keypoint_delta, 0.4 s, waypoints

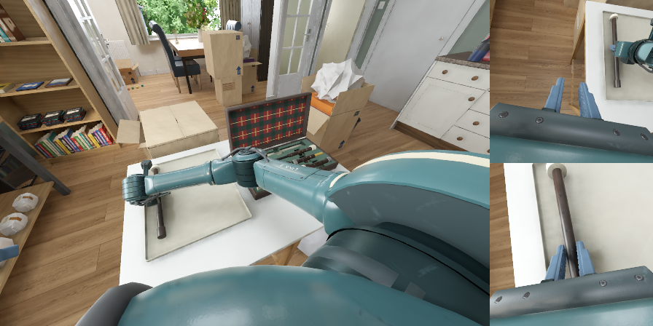R -329 514 378, -24 82 52, 91 0 42, 19. L -440 320 103, -17 79 59, 96 1 27, 25. Base. Head -35 43. Camera 539, 0 68 73, 100 0 0

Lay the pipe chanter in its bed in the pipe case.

R501491499505499505491499499 L500500500 B500500500
